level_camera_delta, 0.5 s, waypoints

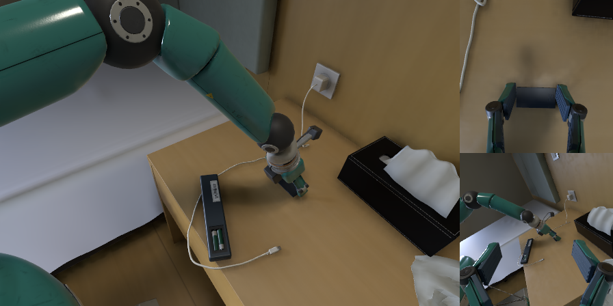R 312 214 12, -36 8 93, 86 41 30, 96. L 167 514 408, 35 90 24, 57 0 -82, 58. Camera 1058, 1 71 70, 100 -2 0

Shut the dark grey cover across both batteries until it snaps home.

R500500500 L459442466500515501494
